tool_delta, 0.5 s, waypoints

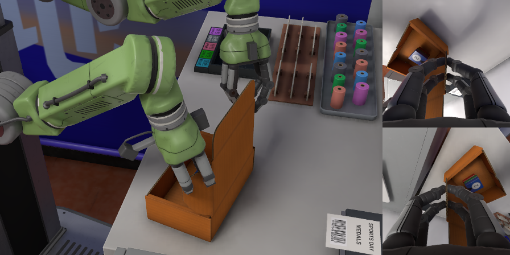R 3 641 640, 26 96 7, -35 3 94, 0, tips 18 -5 146, 18 7 146, -18 7 146, -18 -5 145. L 109 641 856, 11 96 -26, 96 -3 29, 0, tips 18 5 146, 18 -7 146, -18 -7 146, -18 5 146. Base. Camera 805, 0 63 77, 100 1 0

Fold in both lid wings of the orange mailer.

R498517501515498554500t500530480i500461470m500461470r500538471 L497483501485498446500t500471480i500540469m500539470r500461469 B500500500
